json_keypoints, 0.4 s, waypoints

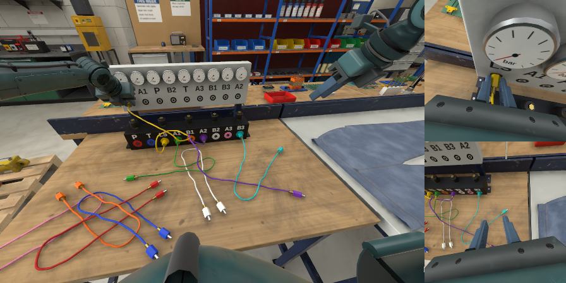R 460 -372 301, 51 13 -85, 25 -97 1, 32. L 725 250 197, 68 0 -73, 1 -100 1, 18. Base. Camera 115 -12 450, 77 -11 -63, -15 -99 0
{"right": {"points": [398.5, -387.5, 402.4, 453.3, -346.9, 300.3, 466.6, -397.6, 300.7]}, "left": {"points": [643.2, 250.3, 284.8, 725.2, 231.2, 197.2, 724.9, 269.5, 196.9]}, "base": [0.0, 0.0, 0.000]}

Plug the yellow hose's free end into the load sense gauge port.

{"right": {"points": [398.2, -387.7, 403.1, 452.4, -347.0, 300.7, 466.0, -397.5, 301.1]}, "left": {"points": [640.5, 249.8, 285.3, 722.2, 223.7, 197.4, 721.8, 276.0, 197.1]}, "base": [-0.7, 0.0, 0.001]}
